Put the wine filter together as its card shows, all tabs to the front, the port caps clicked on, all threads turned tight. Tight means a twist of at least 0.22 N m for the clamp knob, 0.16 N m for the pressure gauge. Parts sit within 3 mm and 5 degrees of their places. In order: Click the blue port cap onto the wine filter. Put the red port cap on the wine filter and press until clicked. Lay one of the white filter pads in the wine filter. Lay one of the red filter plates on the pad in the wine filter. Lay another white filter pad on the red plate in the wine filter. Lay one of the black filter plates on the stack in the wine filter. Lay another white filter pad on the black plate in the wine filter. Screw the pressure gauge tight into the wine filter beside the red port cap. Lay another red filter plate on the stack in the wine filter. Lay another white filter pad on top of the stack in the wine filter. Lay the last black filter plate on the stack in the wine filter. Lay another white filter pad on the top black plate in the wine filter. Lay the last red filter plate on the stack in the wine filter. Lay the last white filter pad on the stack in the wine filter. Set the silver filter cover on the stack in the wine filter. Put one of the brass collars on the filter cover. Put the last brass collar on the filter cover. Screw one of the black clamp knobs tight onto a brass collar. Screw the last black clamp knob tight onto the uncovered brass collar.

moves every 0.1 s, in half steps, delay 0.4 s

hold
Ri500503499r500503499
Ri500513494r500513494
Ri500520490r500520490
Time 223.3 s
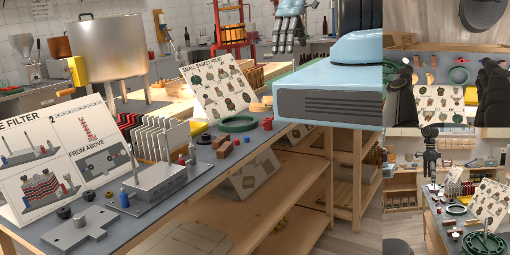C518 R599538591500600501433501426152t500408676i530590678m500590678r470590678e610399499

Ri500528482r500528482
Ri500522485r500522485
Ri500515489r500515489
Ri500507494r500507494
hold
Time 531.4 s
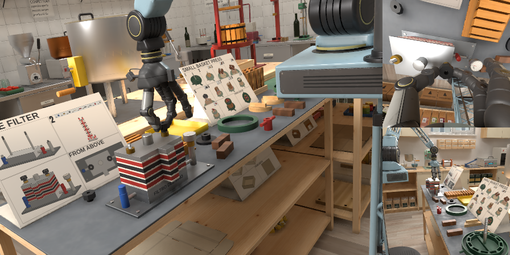C518 R471569497500600500557500582029t500473675i530595677m500525677r470595676e532415446

R500500498500596500500e497540451
R501500496500594500500
R501500496500592500500
R501500496500594500500e498540457
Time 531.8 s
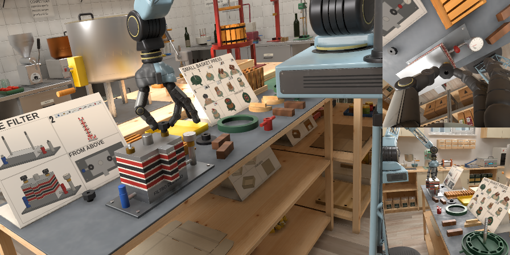C518 R471569497500600500599500517029t500473675i530595677m500525677r470595676e531422435

R501500496500586500500
R501500496500552500500
hold
R500500498498502500500
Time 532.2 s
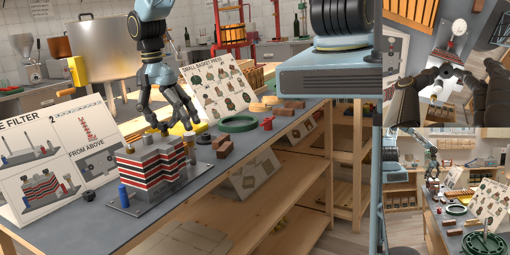C518 R471569497500600500588500452029t500473675i530595677m500525677r470595676e530430426

hold
hold
R500500500500500500500
hold
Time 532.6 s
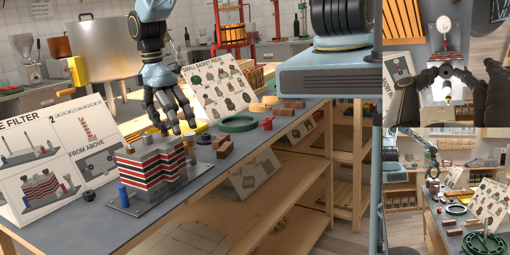C518 R471569497500600500568501427029t500472675i530595677m500524677r470595676e530435420

hold
hold
R500500498500496500500t500515495m500478492
R499500496500494500500t500506498m500491497
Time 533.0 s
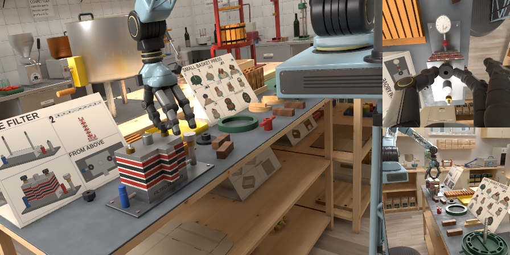C518 R471569497500600500567500426029t500472675i530595677m500525677r470595676e530435421

R499500496500494498500t500499500m500500501
R501500496500492498500m500501500
R500502498500482500500
R502502500500468500500t500499500m500501500
R504500503500442500500t500498500m500503500
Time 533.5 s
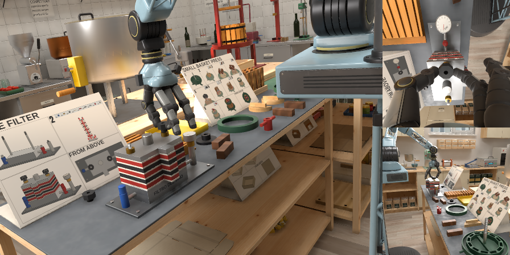C518 R471569497499600500568500427030t500471675i530595677m500525677r470595676e530434421

R502500500500420500500t500495500i500509496m500506500r500509496e502468533
R502500502500408500500t500495500i500517491r500517491
R502500502500404500500i500521487r500517490
R502500502500404500500t500499500i500519487r500516489e503462547
